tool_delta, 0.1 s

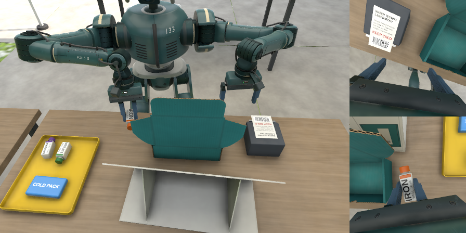R -177 594 566, 4 95 -31, -99 0 -13, 29. L 220 577 624, 0 100 0, -100 0 -7, 110. Base. Camera 731, -2 72 69, 100 3 0

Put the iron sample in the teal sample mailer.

R502440498497500510492 L500500500500500500500 B500500500
